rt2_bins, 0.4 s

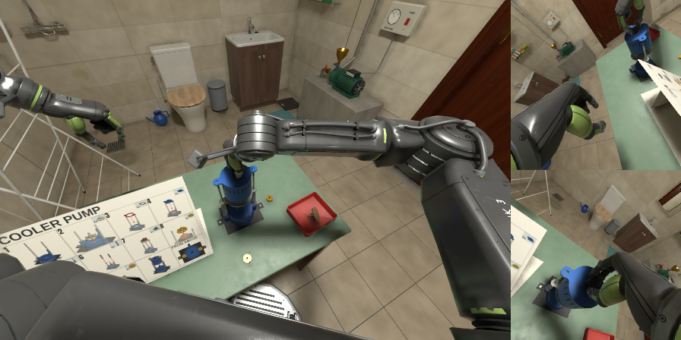R 399 132 276, 1 0 -100, 82 58 1, 10, tips 16 32 124, 25 60 126, 6 54 125, -10 43 56, -20 38 54. L 384 481 337, 0 0 -100, -72 70 -1, 17, tips 15 -24 124, 15 -70 125, 7 -43 74, -10 -41 67, -21 -39 60. Base. Head 11 50. Camera 98 19 658, 63 12 -77, 19 -98 0

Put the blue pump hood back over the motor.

0 129 128 113 130 120 125 254 128 128 128 128 128 128 128 128 128 128 128 128 128 128 128 128 128 128 128 128 128 209 128 128 128 128 128 128 128 128 128 128 128 128 128 128 128 128 128 128 128 128
